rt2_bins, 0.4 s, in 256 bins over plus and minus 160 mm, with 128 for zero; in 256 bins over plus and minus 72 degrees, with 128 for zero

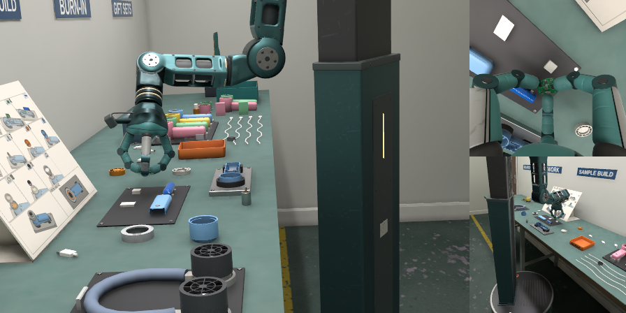R 272 286 44, 7 13 -99, 65 -76 -5, 25, tips 0 -24 136, 16 9 136, -18 10 136. Base. Camera -670 1327 379, 54 -81 -21, -84 -55 -5

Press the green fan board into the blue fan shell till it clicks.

0 114 114 133 130 112 174 237 128 128 128 128 128 128 128 127 128 128 128 128
